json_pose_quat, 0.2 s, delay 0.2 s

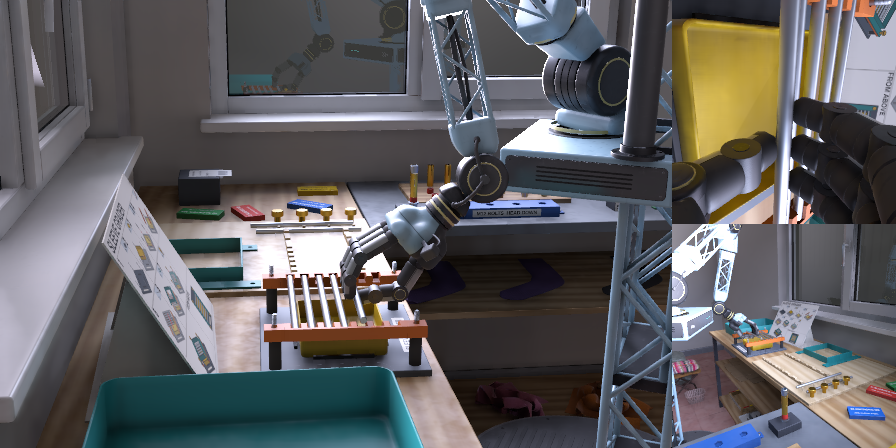R 344 485 99, 64 35 -68, 60 33 73, 6, tips 0 -16 175, 30 13 178, 0 13 179, -30 14 178. Base. Camera -197 1828 627, 38 -88 -28, -92 -40 0
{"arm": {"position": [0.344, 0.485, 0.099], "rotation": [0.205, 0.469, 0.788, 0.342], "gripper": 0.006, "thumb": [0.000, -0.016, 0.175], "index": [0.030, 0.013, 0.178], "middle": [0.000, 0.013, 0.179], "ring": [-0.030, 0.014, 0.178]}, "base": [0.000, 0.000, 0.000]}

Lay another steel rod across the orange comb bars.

{"arm": {"position": [0.345, 0.484, 0.083], "gripper": 0.000, "thumb": [0.000, 0.002, 0.167], "index": [0.030, 0.002, 0.174], "middle": [0.000, 0.002, 0.174], "ring": [-0.030, 0.003, 0.175]}}
